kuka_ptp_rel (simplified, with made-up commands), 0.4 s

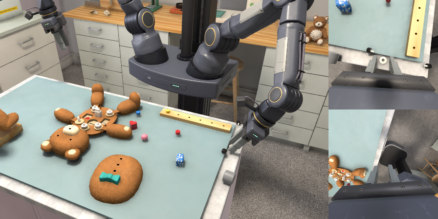R joints 10 13 -13 95 -6 77 40, 381 -356 185, -12 22 -97, -87 -50 0, 28. L joints 55 35 18 91 2 55 -118, 417 410 21, 12 -49 -86, -97 -25 0, 35. Torso joints 523. Base. Camera 1127 583 625, -71 -43 -56, -52 85 0

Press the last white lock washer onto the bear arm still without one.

L: PTP_REL {A1 0.03, A2 0.19, A3 -0.06, A4 -0.09, A5 -0.03, A6 -0.01, A7 -0.07}
L: GRIP(0.0)
